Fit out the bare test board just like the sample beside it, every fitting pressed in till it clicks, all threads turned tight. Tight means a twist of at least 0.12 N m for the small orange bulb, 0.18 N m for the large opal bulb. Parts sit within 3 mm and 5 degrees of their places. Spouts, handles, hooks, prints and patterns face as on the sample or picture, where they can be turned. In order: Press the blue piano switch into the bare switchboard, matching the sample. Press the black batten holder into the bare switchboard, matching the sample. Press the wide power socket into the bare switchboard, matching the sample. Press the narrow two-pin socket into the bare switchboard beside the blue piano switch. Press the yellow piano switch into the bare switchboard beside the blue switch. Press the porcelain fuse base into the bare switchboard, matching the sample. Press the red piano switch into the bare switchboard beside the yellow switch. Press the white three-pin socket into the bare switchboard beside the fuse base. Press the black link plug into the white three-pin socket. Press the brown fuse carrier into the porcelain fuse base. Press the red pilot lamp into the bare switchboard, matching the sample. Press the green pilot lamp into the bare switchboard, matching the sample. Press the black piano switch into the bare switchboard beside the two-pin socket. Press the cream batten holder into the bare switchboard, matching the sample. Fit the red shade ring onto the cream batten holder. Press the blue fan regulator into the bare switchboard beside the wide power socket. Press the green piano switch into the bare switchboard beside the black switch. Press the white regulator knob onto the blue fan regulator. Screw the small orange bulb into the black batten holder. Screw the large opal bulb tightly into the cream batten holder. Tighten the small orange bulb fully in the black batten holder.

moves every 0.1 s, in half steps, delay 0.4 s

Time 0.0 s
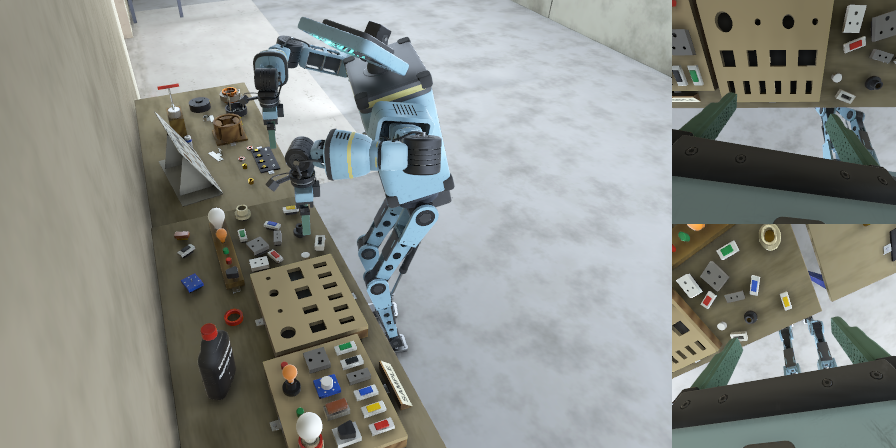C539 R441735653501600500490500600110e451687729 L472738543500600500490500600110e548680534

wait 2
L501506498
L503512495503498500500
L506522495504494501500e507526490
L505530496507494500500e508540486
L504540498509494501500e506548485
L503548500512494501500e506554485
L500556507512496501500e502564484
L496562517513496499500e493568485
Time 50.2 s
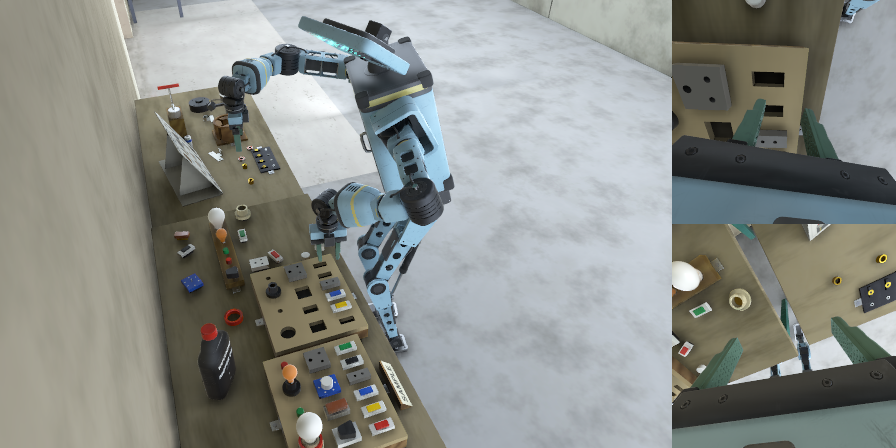C539 R406753679500600500490500600110e449700743 L485795571500600500600500510045e546714527

L480530591500512500500
L482532580500512500500
L489532556500508500500
L494530533
L498518513502502501500
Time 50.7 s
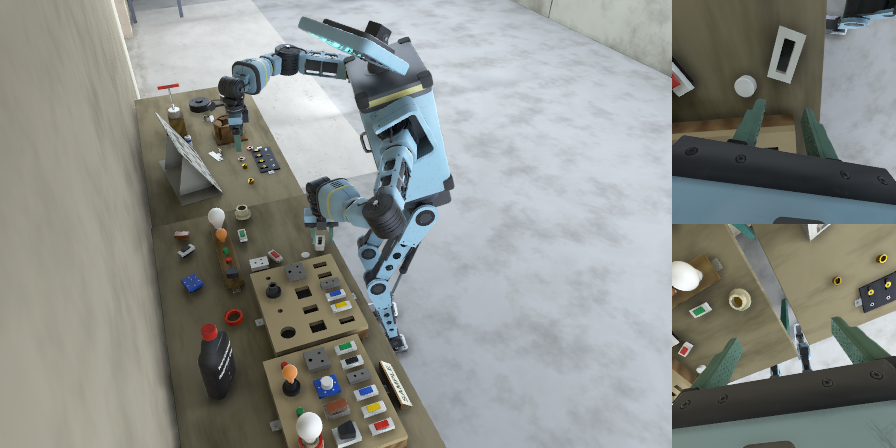C539 R405753679500600500490500600110e449700743 L480801595500600500600500499045e521729532

hold
hold
hold
L498512499
L497524500
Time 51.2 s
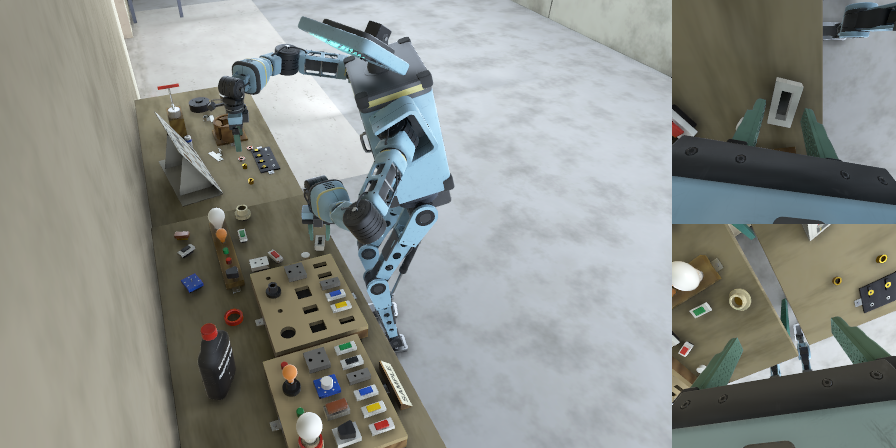C539 R406753679500600500490500600110e449700743 L479807604500600501600500495045e514735536

L499528502500502500500
L500522500
L501514498
hold
hold
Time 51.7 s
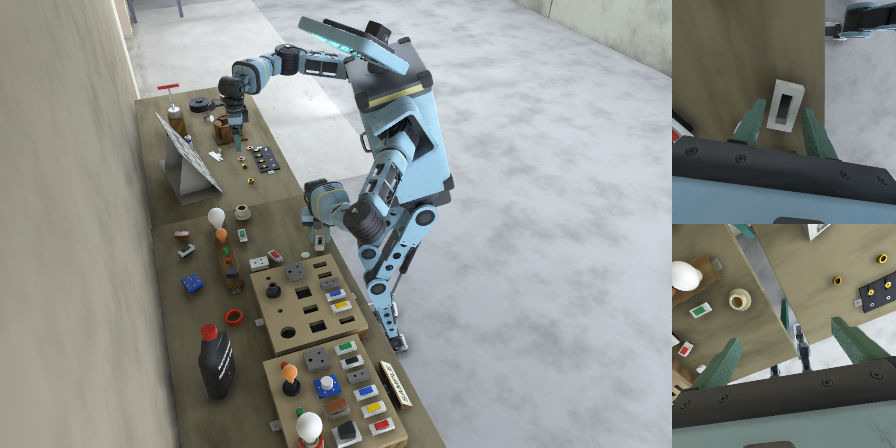C539 R406753679500600500490500600110e449700744 L478811604500600501600500494045e513737537

L500500500500500500460
L500500500500500500460
L500500500500500500460
L500500500500500500490
L500500500500500500490
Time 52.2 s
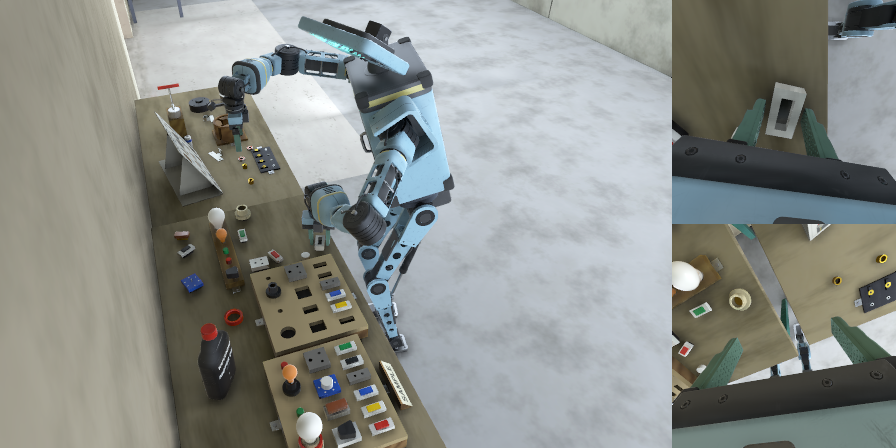C539 R405753679500600500490500600110e449700744 L479813604500600501600500494043e513738537

L500500500500500500490
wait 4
L499480494500496500500
L499460484500488500500
L498440462500474500500
L497432439500458500500
L495432421500448500500
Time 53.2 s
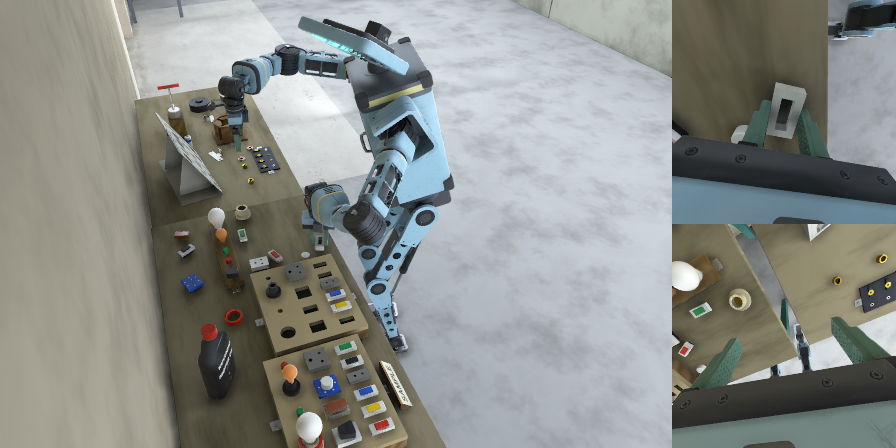C539 R405753679500600500490500600110e449700744 L479812603500600501600500495032e514737537

L495440413501442498500
L494450408501438498500
L493456402500436500500
L493462402500434500500
L495468401498432499500
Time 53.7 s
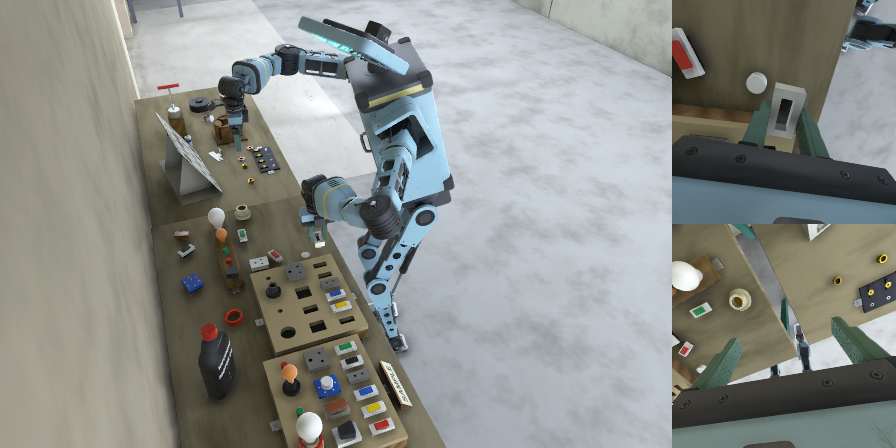C539 R406753679500600500490500600110e449700744 L477795587500600501594500533032e528724529

L494478395498430499500
L494490395500432500500
L494500395500432500500
L494508395500430500500
L494518395500430500500
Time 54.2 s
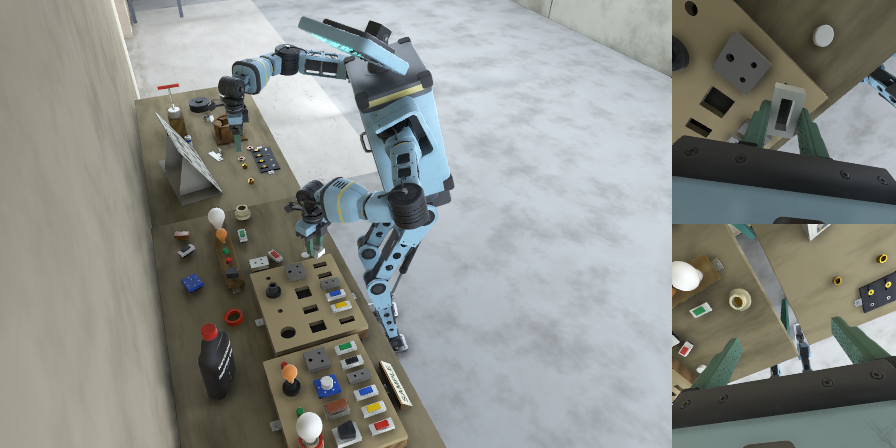C539 R406753679500600500490500600110e449700744 L475786560500600501556499583032e544714527

L494526398498432499500
L496536409498440499500
L496540423499450502500
L497540449499466502500
L499534474498482499500
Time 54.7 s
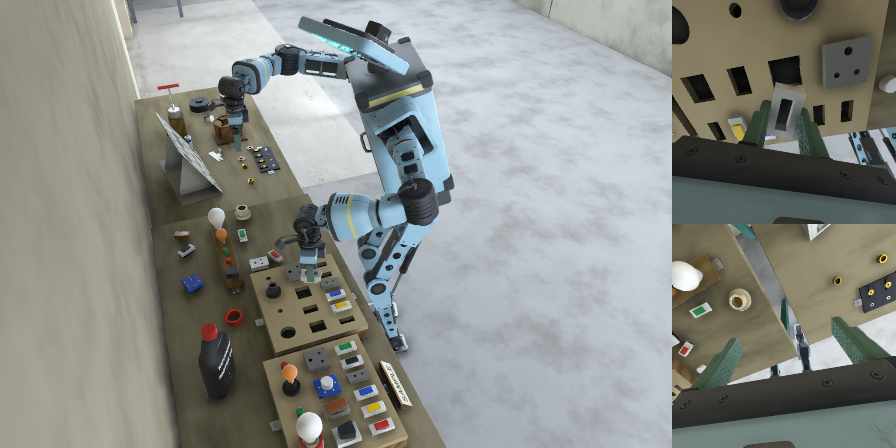C539 R406753679500600500490500600110e449700744 L473790529501600501489499599032e547712527

L499520492498494499500
hold
hold
hold
L502506501
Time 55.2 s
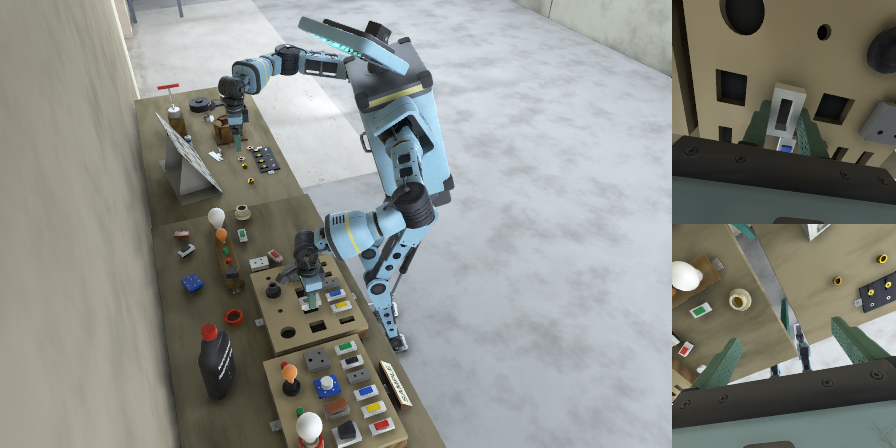C539 R405753679500600500490500600110e449700744 L473798519500600501467500594032e544715527

L500514500
L500520500
L500520500
L500520500
L500520500
L499520502
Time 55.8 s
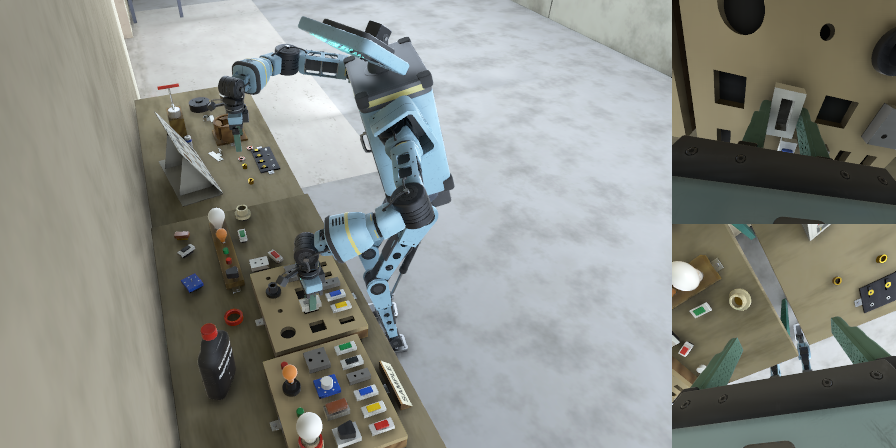C539 R406753679500600500490500600110e449700743 L473800519500600501467500595032e543716527

L499524502
hold
hold
hold
hold
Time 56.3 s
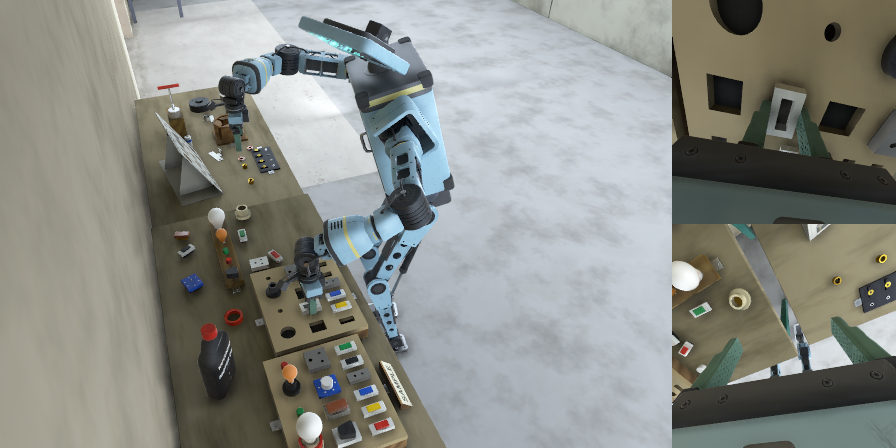C539 R406753680500600500490500600110e449700743 L473803519500600500467500595032e542717527

L500510500
L499498502
L499496502
hold
hold
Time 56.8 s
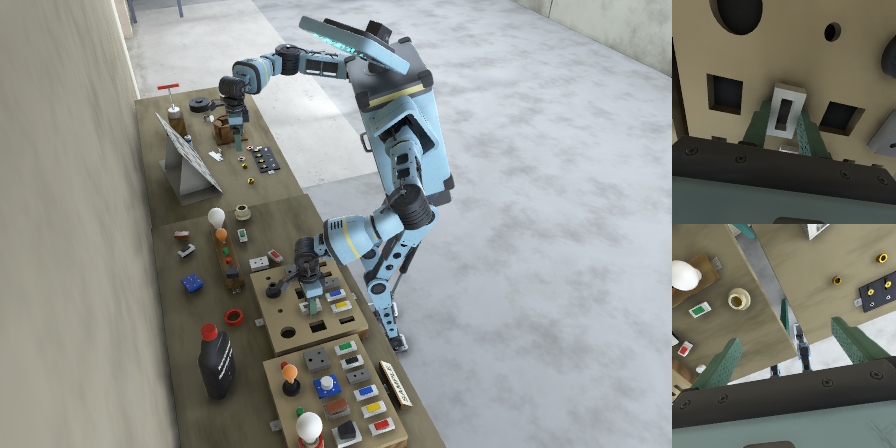C539 R406754680500600500490500600110e449701743 L473803519500600500467500595032e543717527

hold
L500500500500500500500
hold
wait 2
L500500500500500500510
L500500500500500500509
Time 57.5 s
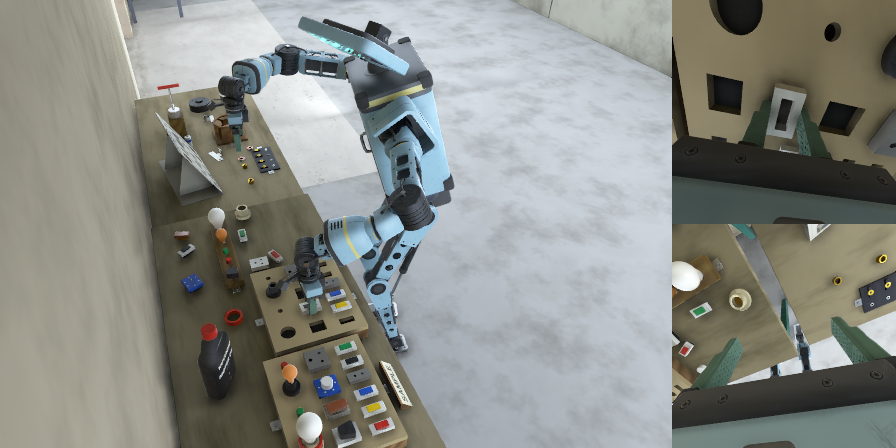C539 R406753679500600500490500600110e449700744 L473803519500600500467500595032e543717527

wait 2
L500500500
L500484503
L498466506
L490444517502498501500
L483430534502496501500
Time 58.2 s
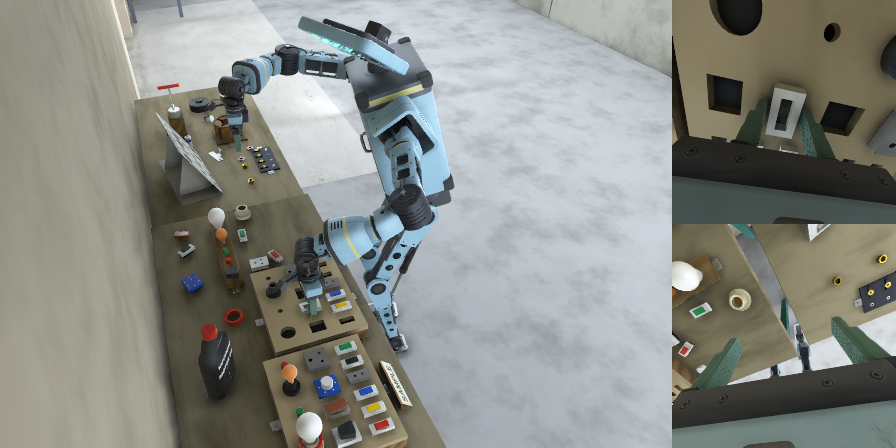C539 R406753679500600500490500600110e449700744 L473803519500600500467500595041e543716527

L474434558500492500500
L466452576501488498531
L457470588501486498500
L455484591500486500500
L457496592500486500500
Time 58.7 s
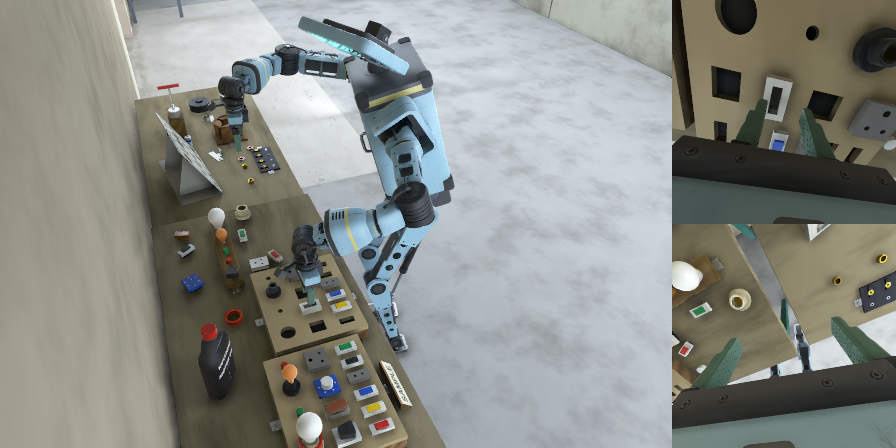C539 R406753679500600500490500600110e449700743 L470790524499600501465499594041e544714527

L457504592500486500500
L455514591500488500500
L455522591500488500500e431530517
L457530588502486501500
L460536584502486501500
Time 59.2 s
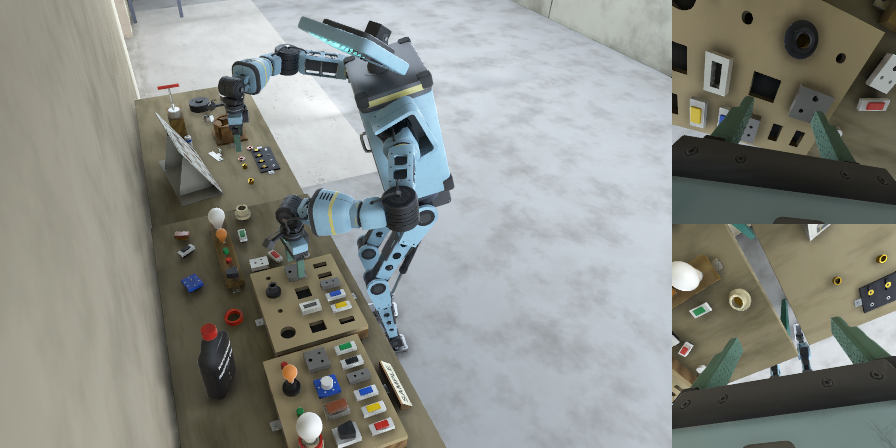C539 R406753679500600500490500600110e449700743 L459785548500600500454500589072e532720528

L463546584501488498500
L462550581500490500500
L466554569500490500500
L473554559500490500500
L481548541
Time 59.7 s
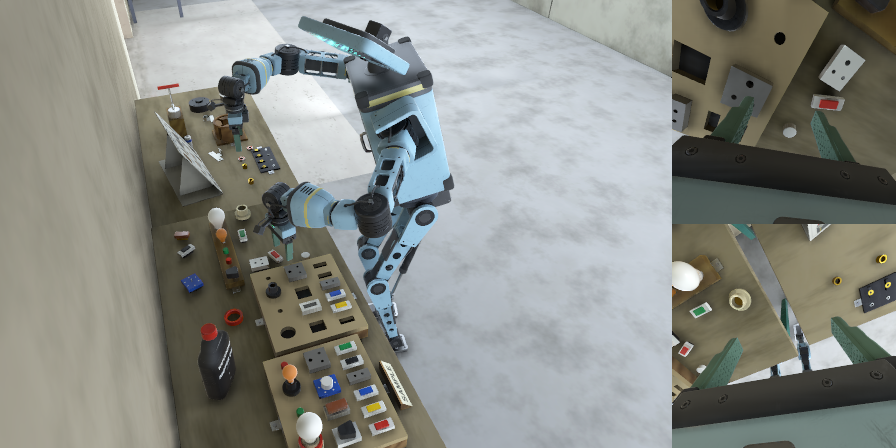C539 R406753679500600500490500600110e449700743 L447793574500600501442500582072e513730535

L489538522502498501500
L497524508
hold
hold
hold
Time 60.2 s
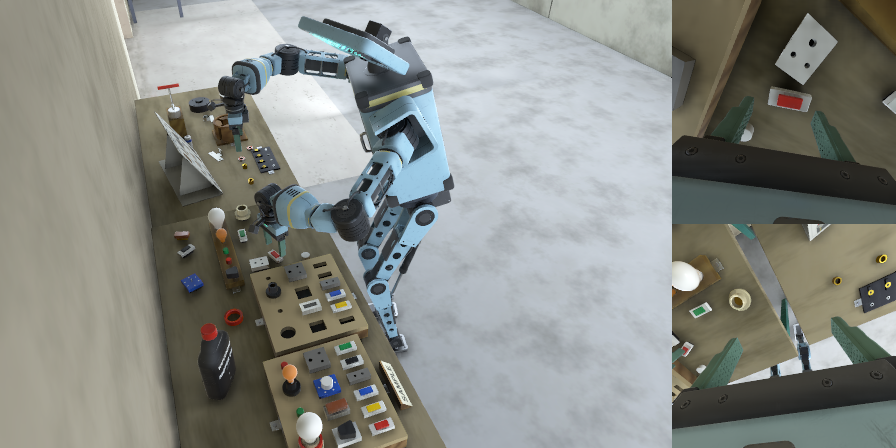C539 R405753679500600500490500600110e449700743 L441805588500600500437500578072e503740543

L497512500500498500500
L497522500e495504504
L500526500e495504504
L498522499
L500514500
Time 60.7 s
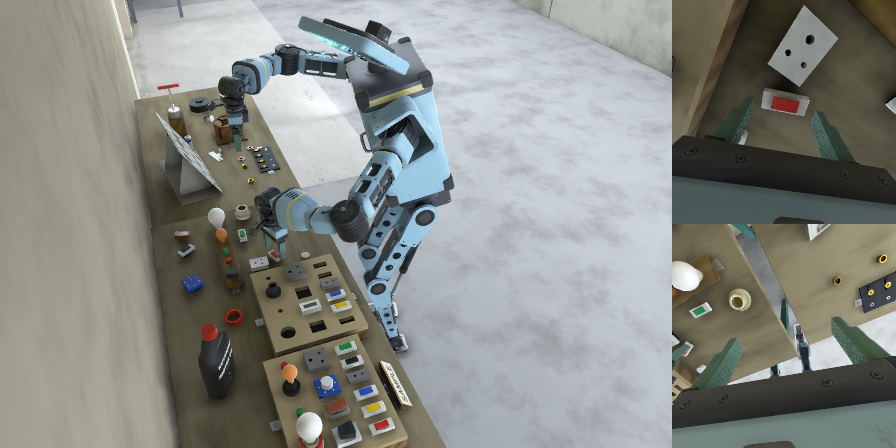C539 R406753679500600500490500600110e449700743 L440808588500600501437499577072e503740544

hold
hold
L500500500500500500460
L500500500500500500460
L500500500500500500460
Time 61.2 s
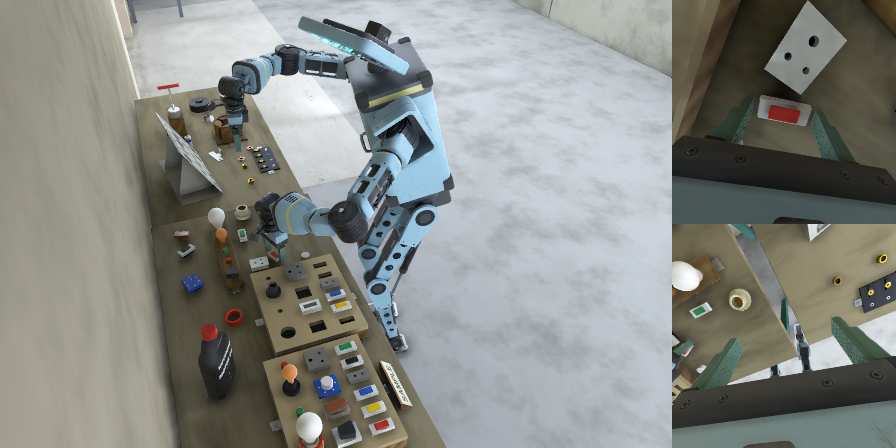C539 R405753679500600500490500600110e449700744 L440813588500600501436499577072e502742544

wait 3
L500500500500500500460
L500500500500500500490
L500500500500500500490
L500500500500500500490
hold
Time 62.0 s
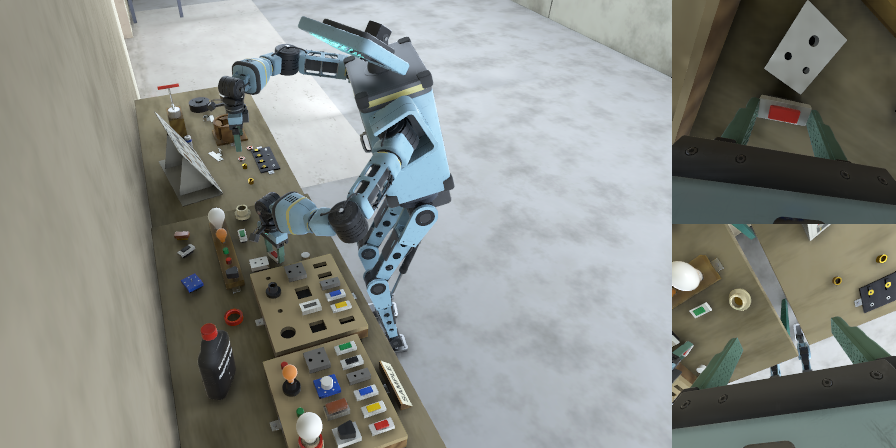C539 R406753679500600500490500600110e449700743 L440813588500600501436499577059e502742544

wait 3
L501480498
L505458493500496500500
L516438477500490500500
L528428461500484500500
L541428446500478500500
L548438436500472500500
L553450429500468500500
L555458426500468497500
